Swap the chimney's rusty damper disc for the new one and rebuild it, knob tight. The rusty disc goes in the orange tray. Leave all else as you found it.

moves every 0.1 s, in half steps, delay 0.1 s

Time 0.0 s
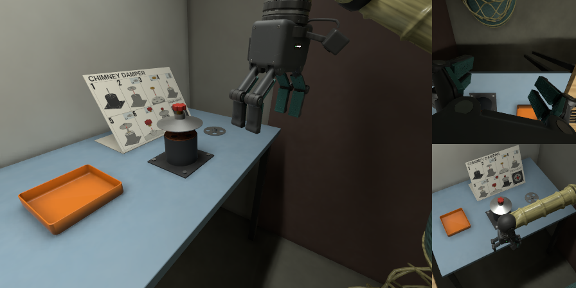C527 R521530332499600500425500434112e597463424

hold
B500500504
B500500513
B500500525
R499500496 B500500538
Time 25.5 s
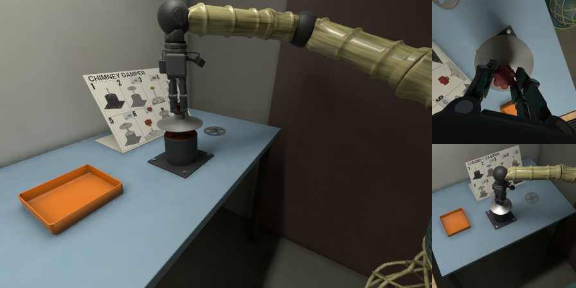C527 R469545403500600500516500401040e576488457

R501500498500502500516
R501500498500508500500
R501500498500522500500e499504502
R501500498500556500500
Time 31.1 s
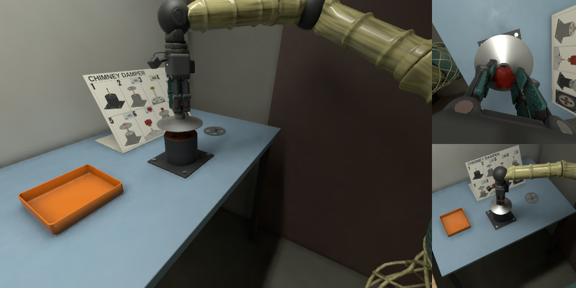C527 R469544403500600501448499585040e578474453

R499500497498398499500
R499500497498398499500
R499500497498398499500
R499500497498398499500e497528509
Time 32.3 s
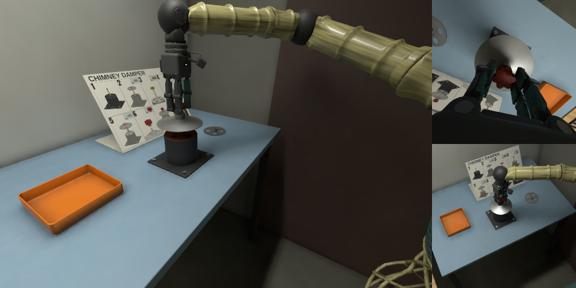C527 R469544403499600500473499404040e577487457

R501500498500444500500
hold
hold
R500500500500502500516
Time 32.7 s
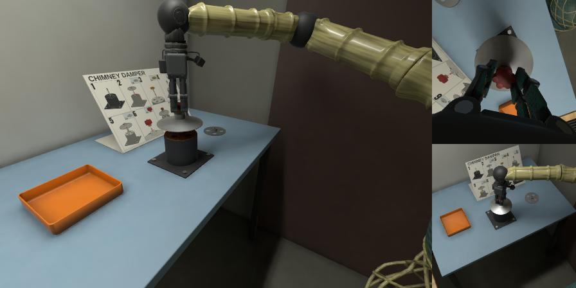C527 R469544403500600500516500401040e576488458

R500500500500508500500
R501500498500522500500
R501500498500554500500e500498500
R501500498500586500500
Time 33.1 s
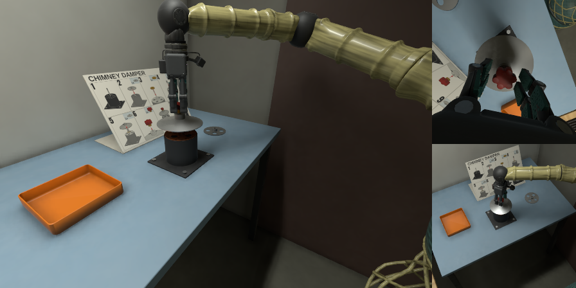C527 R469545403500600499508499400056e576488458

R501500498500600500500
R501498498501602498500
R501496498501602498500
R500498500500602500500
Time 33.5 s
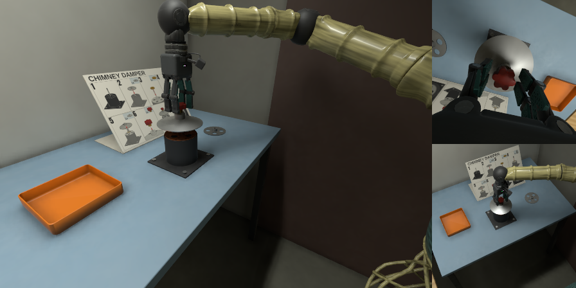C527 R469545403500600499442499418056e577485457

R500500500500602500500e503490497
R500498500500602500500
R501500498500602500500
R501498498501600498500
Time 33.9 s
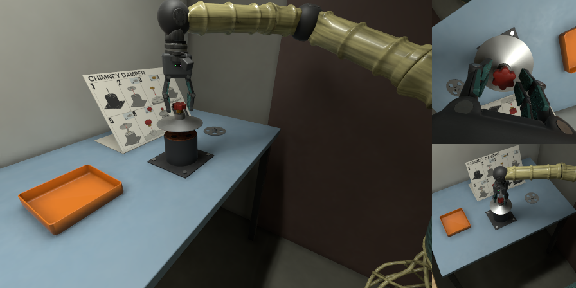C527 R469545403500600499402499482056e577482456

R501498498501600498500
R499500497502602501500
R501500498502602501500
R501496498500602500500e502484494
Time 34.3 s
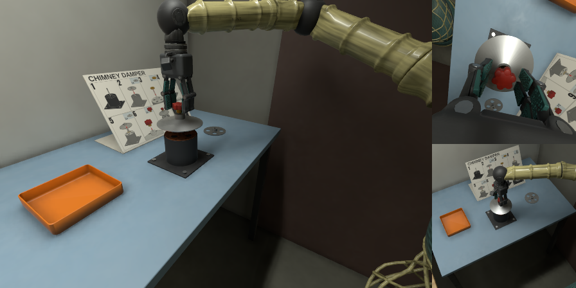C527 R469545403500600500417500556056e577477454

R500498500500602500500
R500500500500602500500
R501500498500602500500
R501498498500602500500
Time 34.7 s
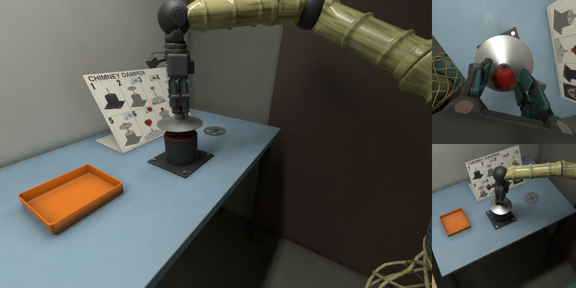C527 R469545403500600499480500598056e578473452

R501498498500602500500
R501500498501604498500
R500498500501606498500
R501498498502606501500e501474485
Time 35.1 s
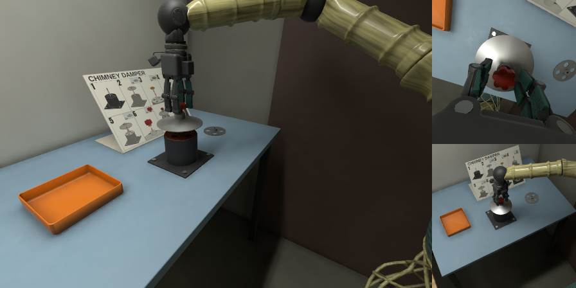C527 R469545403500600499554501584056e578467449

R501498498502606501500
R501500498500606500500
R500498500500606500500
R501498498500608500500
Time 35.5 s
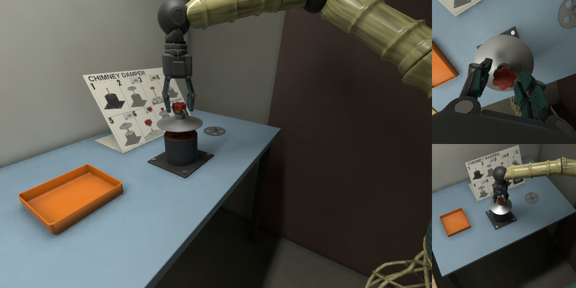C527 R469545403500600500598501519056e578461445

R501498498500608500500
R501500498501606498500
R500498500501596498500
R500498500500558500500
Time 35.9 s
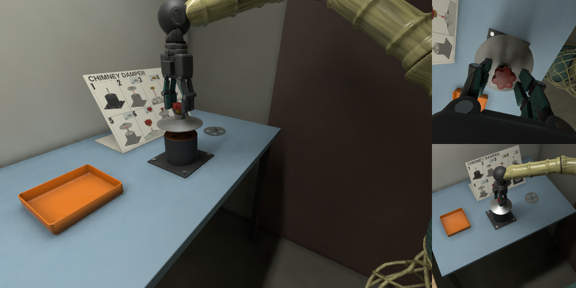C527 R469545403500600499581500441056e578453439

hold
hold
hold
hold
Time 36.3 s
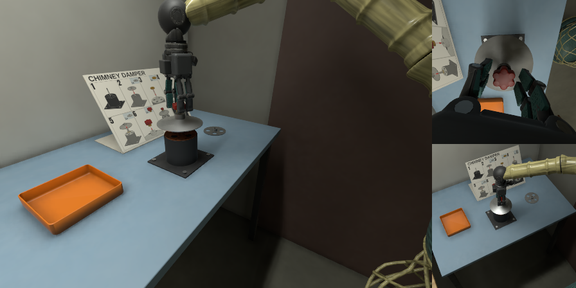C527 R469545403500600499563500423056e578450437

R501498498500498500471
R501500498500492500500
R500500500500478500500
R501500498500444500500
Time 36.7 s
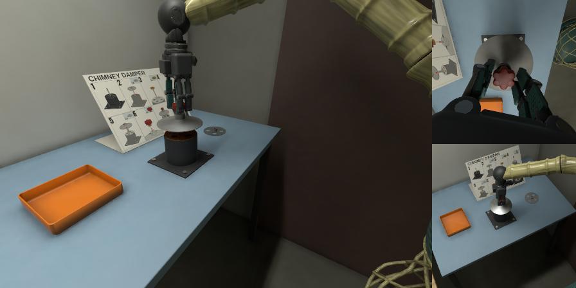C527 R469544403500600499566500424041e578450437

R501500498500410500500
R501500498500394500500
R501500498500392500500
R499500497499392502500
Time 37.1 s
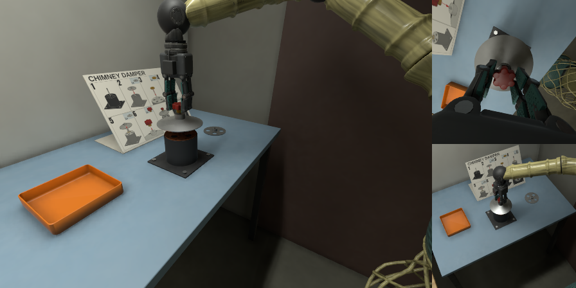C527 R469544403500600500596500473040e578456442

R499500497499392502500e499542527
R499500497499394502500
R501500498497394501500
R499500497498392499500
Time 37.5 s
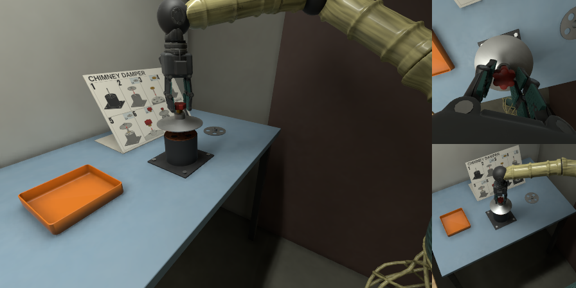C527 R469544403500600500586500551040e578464447

R499500497497394501500
R499500497497394501500
R499500497499394502500
R499500497497396501500
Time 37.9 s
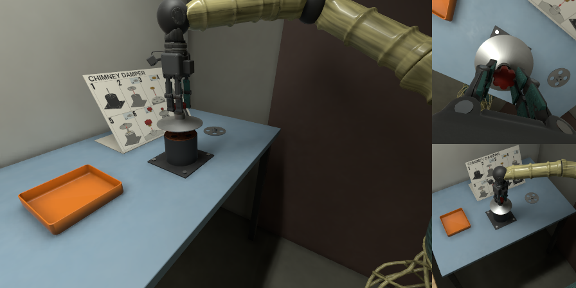C527 R469544403500600500522500597040e578470450

R499500497498396499500
R499500497497398501500
R499500497497398501500
R499500497498398499500
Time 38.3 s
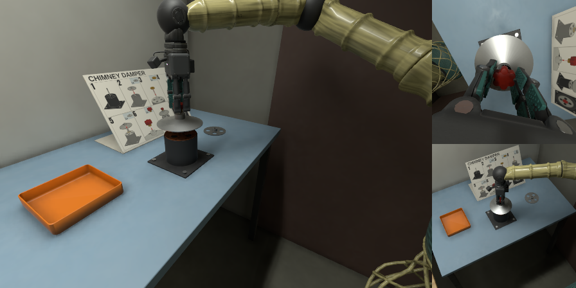C527 R469544403500600501447499585040e578475453

R499500497498398499500
R499500497498398499500
R499500497498398499500
R499500497498400499500e497526509
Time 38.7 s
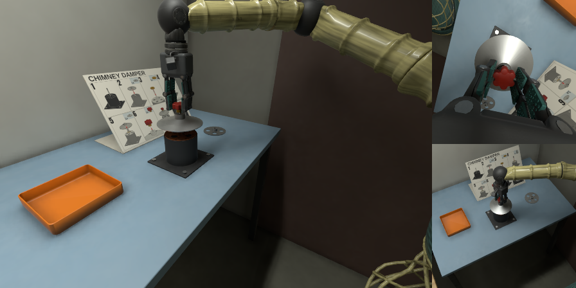C527 R469544403499600501403499524040e577479455

R499500497498400499500
R499500497498398499500
R499500497499398497500
R499500497501398498500
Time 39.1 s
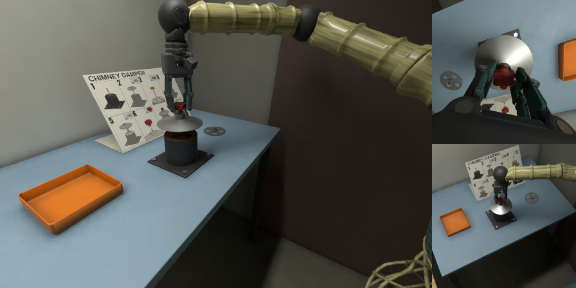C527 R469544403499600500414499450040e577484456

R499500497500398500500
R498500499500398500500
R498500499500398500500
R499500497500412500500
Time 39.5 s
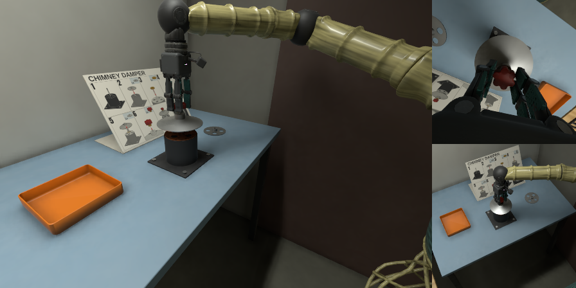C527 R469544403500600500473499404040e577487457

R501496498500450500500
R501494498
hold
hold
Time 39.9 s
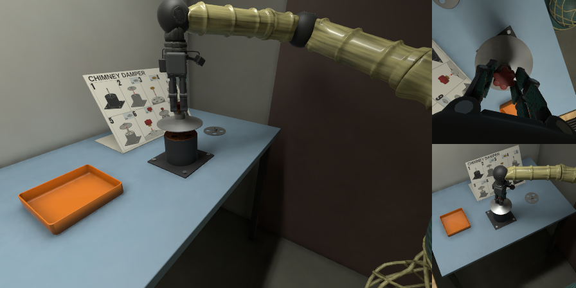C527 R469544403500600499514499401040e576488458

hold
hold
Re503476492
Re505452485
Re506442481
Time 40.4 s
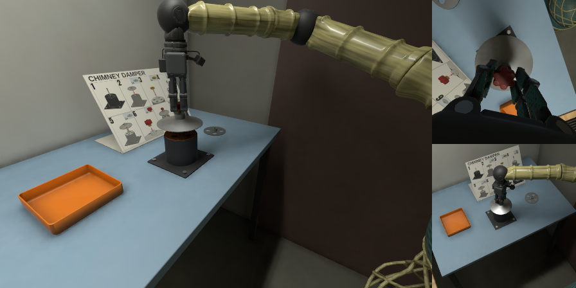C527 R469544403500600499514499401040e577486457

R500496500e508438477
Re506438475
Re505440472
Re504440470
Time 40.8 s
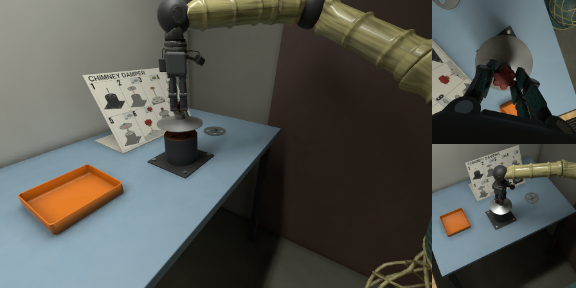C527 R469544403500600499514499401040e578473452

Re503438465
Re502438461
Re501440458
Re500442456
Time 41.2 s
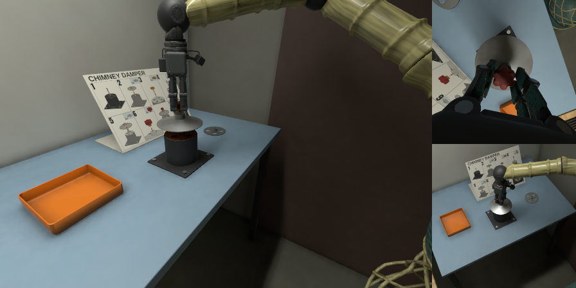C527 R469544403500600499514499401040e579460445

Re499444453
R500498500e497446451
Re497446446
Re496452448
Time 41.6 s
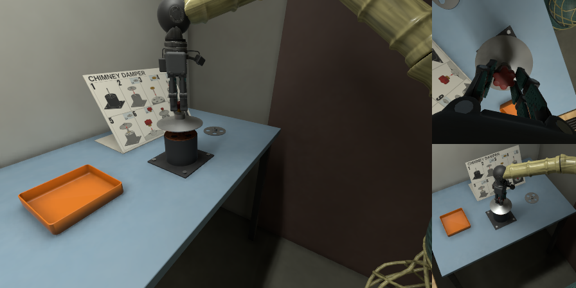C527 R469544403500600499514499401040e578448435

R500498500
Re501486485
R501500503
hold
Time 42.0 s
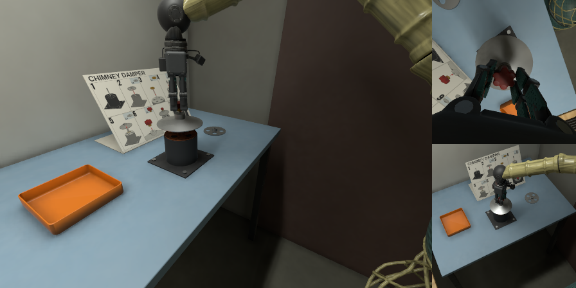C527 R469543403500600499514499401040e578441428

hold
R501488498e504502506
R502476501502502501500e510506516
R514468509502516501500e524510531
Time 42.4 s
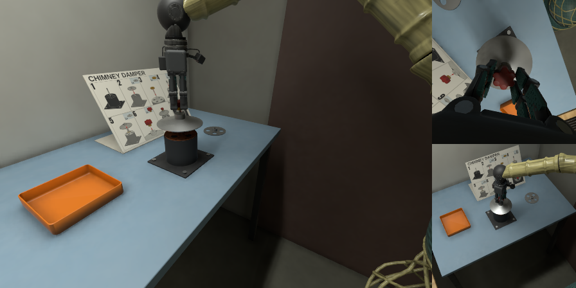C527 R469542403500600499514499401040e578441428

R529466520500530500500e538514544
R543470535500536500500e552504540
R555478545500536500500e561490531
R563490546500536500500e563486525
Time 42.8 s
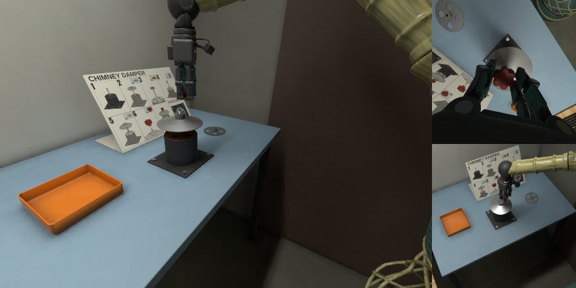C527 R476535409499600500492500400040e586443436

R563504546501536498500e558488523
R560520547501538498500e550492521
R556534546501538498500e546496519
R552544540501536498500e539500517
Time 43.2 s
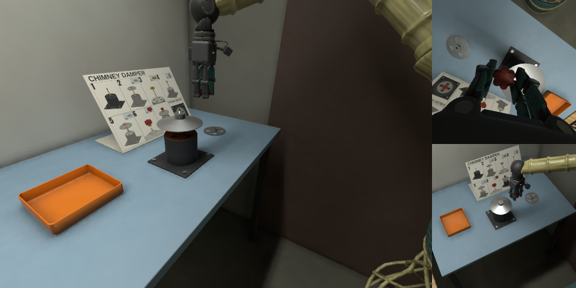C527 R490538420499600500464500407040e600440441

R549548537500536500500e531502514
R544556531500536500500e522502511
R539562528500536500500
R532566525501536498500
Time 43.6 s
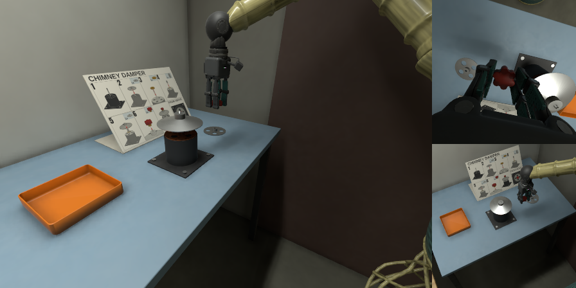C527 R500549427499600500440499420040e607441445

R529570522501536498500
R523572518500538500500e485502495
R521574513502538501500
R516574509502536501500
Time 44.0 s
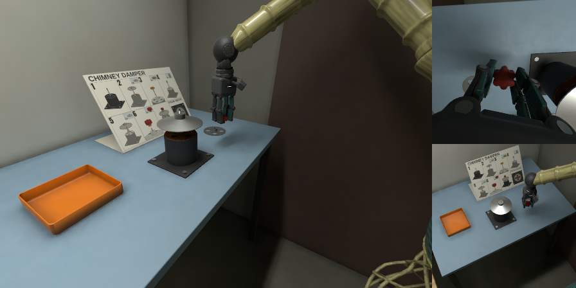C527 R506566432500600500420500440040e606442446

R512576508500536500500
R508576507500536500500e458510488
R507572504500532500500e453508484
R503554499501520503500e465510491
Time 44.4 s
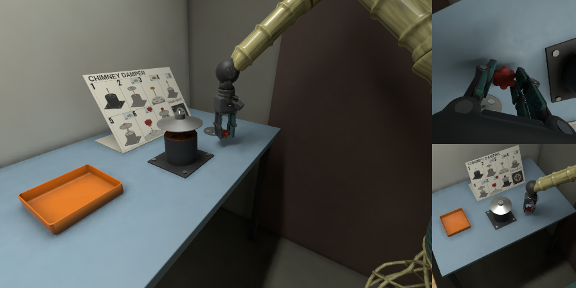C527 R508583434500600500407500464040e598444444

R501534498e480512498
R501516498500500500500e489508501
hold
hold
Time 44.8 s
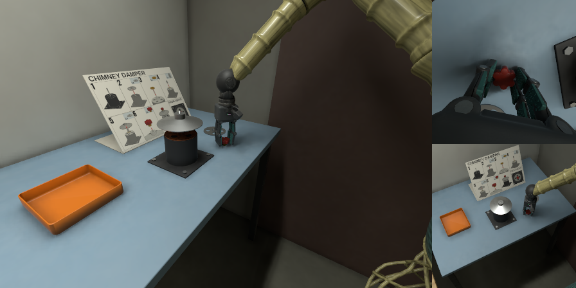C527 R508589434500600500405500469040e593446443

hold
R500500500500500500516
R500498500
hold
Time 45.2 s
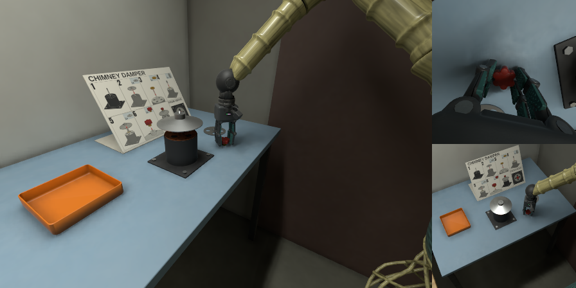C527 R508589434500600500405500469047e592446443

hold
hold
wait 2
R501468498
R501436498500502500500e535472495
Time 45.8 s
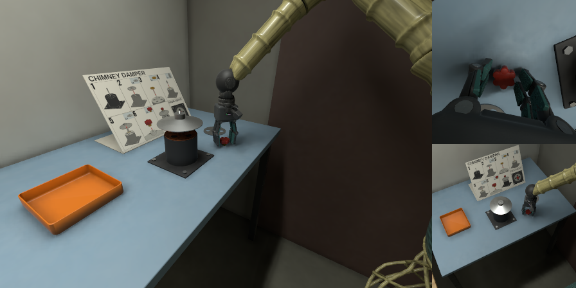C527 R508589434500600500405500469056e593446443

R499412496500516500500e539458483
R494408494500530500500e535452471
R487406489500536500500e525452464
R482408486500536500500e516454459
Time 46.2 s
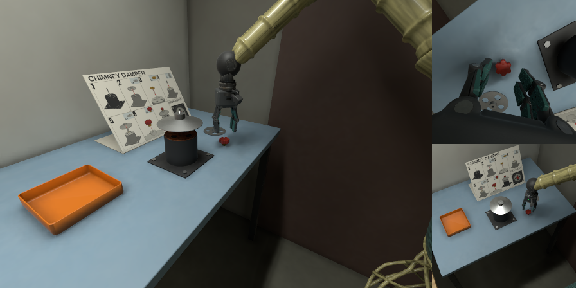C527 R508572434499600500402499480056e600438440

R473412479500536500500e504456455
R465418472501536498500e494462449
R456424462501536498500e487476464
R447434457500538500500e483492482
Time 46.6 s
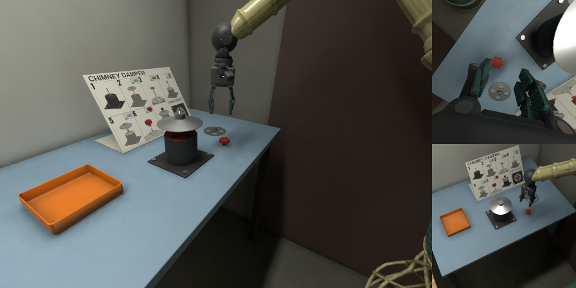C527 R502553429499600500400499508056e602428430

R442446453500538500500e473504491
R437460448500536500500e462514494
R430472443500536500500e451518490
R427484440500536500500e442524489
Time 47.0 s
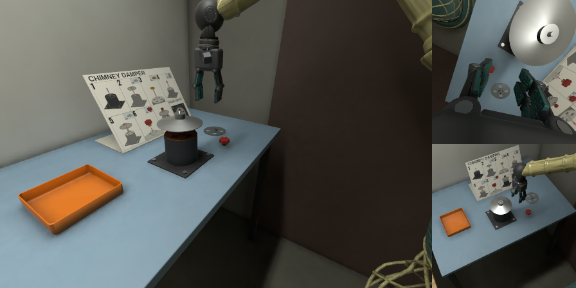C527 R490540419500600501406500535056e596428426

R427496440499534502500e437518475
R432508446499534502500
R447518455499534502500e445512469
R464526469499530502500e462522494
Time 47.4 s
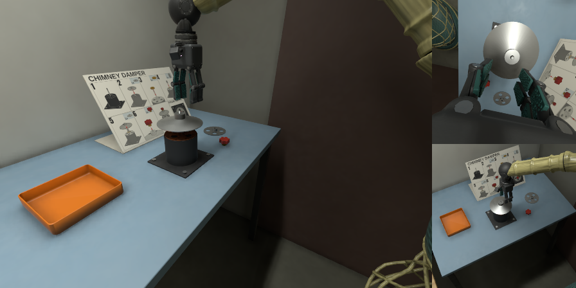C527 R474539407500600501419500559056e582432420

R483534488499518502500
R496542499
R501538498
R503530499
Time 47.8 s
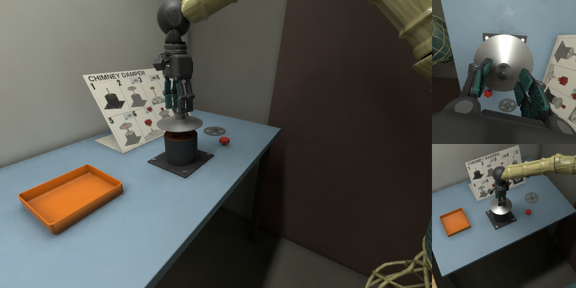C527 R469546403500600500429500570056e575436419

R502516501
hold
R501500498
hold
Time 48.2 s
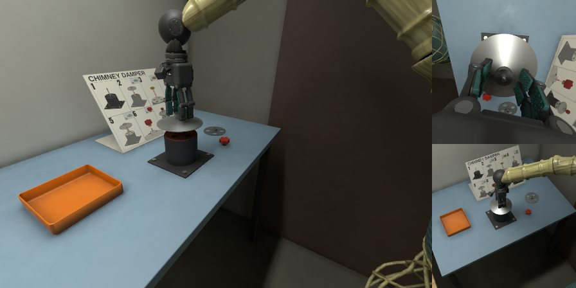C527 R469551403500600500429500570056e574437420

hold
hold
hold
R499500502
hold
